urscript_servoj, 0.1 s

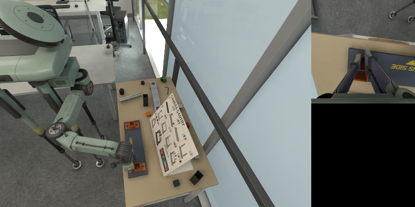R joints 103 92 -85 84 90 -95 -30, 509 -510 39, 0 -1 -100, -20 98 -1, 8. Torso joints 621. Base. Camera 587 -794 939, 12 64 -76, 99 -14 4
servoj([1.7964, 1.5983, -1.4845, 1.4678, 1.5795, -1.6538, -0.5287])
rq_move(238)
set_torso([0.621])
set_base([0.000, 0.000, 0.0000])

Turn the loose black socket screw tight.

servoj([1.7920, 1.5884, -1.4742, 1.4553, 1.5745, -1.6636, -0.7816])
rq_move(255)
